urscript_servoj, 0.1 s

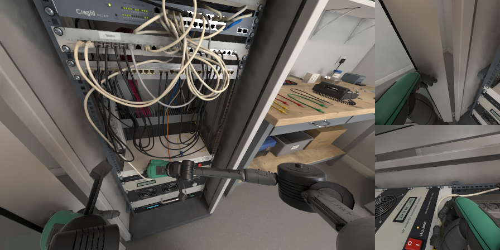R joints 70 39 -88 91 28 -11 -18, 599 -17 612, 69 9 -71, 0 99 13, 0, tips 18 36 106, 19 58 108, 6 43 71, -10 40 63, -21 39 57. L joints 7 1 -38 143 126 115 -89, 394 145 768, 41 -12 -90, -22 -97 3, 96, tips 15 12 123, 21 -106 124, 4 -106 125, -13 -107 122, -28 -104 102. Torso joints 124. Camera 220 -27 1169, 75 -28 -60, -28 -96 9
servoj([1.2157, 0.6747, -1.5394, 1.5822, 0.4844, -0.1901, -0.3128]) # right
rq_move(255) # right
set_thumb([0.018, 0.036, 0.106]) # right
set_index([0.019, 0.058, 0.108]) # right
set_middle([0.006, 0.043, 0.071]) # right
set_ring([-0.010, 0.040, 0.063]) # right
set_little([-0.021, 0.039, 0.057]) # right
servoj([0.1178, 0.0252, -0.6624, 2.5008, 2.1925, 2.0107, -1.5618]) # left
rq_move(0) # left
set_thumb([0.015, 0.012, 0.123]) # left
set_index([0.021, -0.106, 0.124]) # left
set_middle([0.004, -0.106, 0.125]) # left
set_ring([-0.013, -0.107, 0.122]) # left
set_little([-0.028, -0.104, 0.102]) # left
set_torso([0.124])

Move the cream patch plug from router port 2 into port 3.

servoj([1.2017, 0.6743, -1.5221, 1.5866, 0.4734, -0.2015, -0.3091]) # right
set_thumb([0.020, 0.050, 0.097]) # right
set_index([0.022, 0.043, 0.098]) # right
set_middle([0.006, 0.043, 0.068]) # right
set_ring([-0.010, 0.040, 0.060]) # right
set_little([-0.021, 0.040, 0.055]) # right
